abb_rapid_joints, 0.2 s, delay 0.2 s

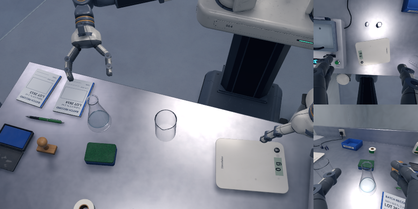R joints 58 89 122 68 -82 1, 543 -539 192, 85 38 -37, 41 -91 1, 102, tips 0 -60 146, 12 59 147, -12 59 147. L joints -10 111 252 0 -111 100, 668 60 294, 0 0 -100, 0 -100 0, 126, tips 0 75 145, 12 -74 147, -12 -74 147. Torso joints 686. Camera 1070 -154 1017, -50 -16 -85, -29 96 -1
T_ROB_R: MoveAbsJ [58.3,88.7,122.3,68.3,-82.5,1.2], vmax, fine, tool0;
T_ROB_R: g_MoveTo 101.8;
T_ROB_R: Set_thumb [0.0,-59.8,145.6];
T_ROB_R: Set_index [11.5,58.9,146.8];
T_ROB_R: Set_middle [-11.5,59.3,146.8];
T_ROB_L: MoveAbsJ [-10.1,111.3,252.1,0.0,-111.3,100.0], vmax, fine, tool0;
T_ROB_L: g_MoveTo 126.1;
T_ROB_L: Set_thumb [0.0,75.2,145.4];
T_ROB_L: Set_index [11.5,-74.1,146.5];
T_ROB_L: Set_middle [-11.5,-74.1,146.5];
Set_torso [686.0];

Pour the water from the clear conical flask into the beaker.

T_ROB_R: MoveAbsJ [58.2,85.0,126.2,68.8,-81.1,-2.2], vmax, fine, tool0;
T_ROB_R: g_MoveTo 91.5;
T_ROB_R: Set_thumb [0.0,-53.8,145.6];
T_ROB_R: Set_index [11.5,53.9,146.8];
T_ROB_R: Set_middle [-11.5,55.3,146.8];
